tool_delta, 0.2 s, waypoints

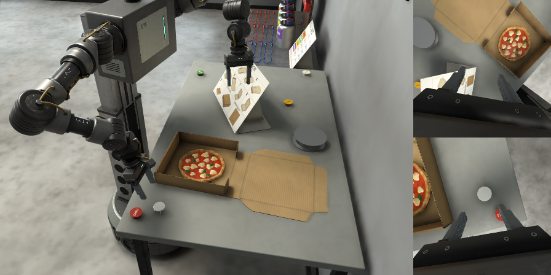R -220 918 857, 28 96 -8, -27 0 -96, 72. L 131 699 1250, 4 98 -18, -98 0 -19, 72. Base. Camera 1022, 0 62 78, 100 0 0

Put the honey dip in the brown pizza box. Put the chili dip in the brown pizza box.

R479537495489504532500 L480449480502502489500 B500500500
